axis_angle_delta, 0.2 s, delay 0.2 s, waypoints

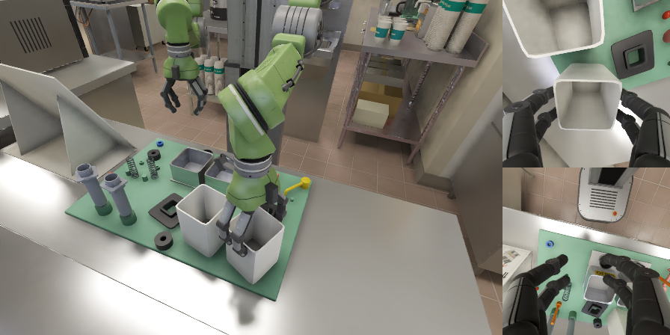R 331 -118 994, 0 0 -100, -14 99 0, 53, tips 18 -34 147, 18 34 147, -18 34 147, -18 -34 146. L 670 180 945, 5 7 -100, -87 50 0, 82, tips 18 50 147, 18 -48 147, -18 -48 147, -18 50 146. Base. Camera 965 235 1353, -75 -17 -64, -25 97 4

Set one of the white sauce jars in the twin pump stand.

right position: 0.0 0.0 0.0; rotation: -0.05 -0.61 0.79 0.8; gripper: 5.3; thumb: 0.0 0.1 0.0; middle: 0.0 -0.1 -0.1; ring: 0.0 0.0 0.0
left position: -0.1 0.0 0.5; rotation: 0.91 0.36 0.19 0.3; gripper: 6.6; thumb: 0.0 -1.7 -0.1; index: 0.0 2.6 -0.3; middle: 0.0 2.6 -0.3; ring: 0.0 -2.8 -0.3
base: 0.0 0.0 0.0
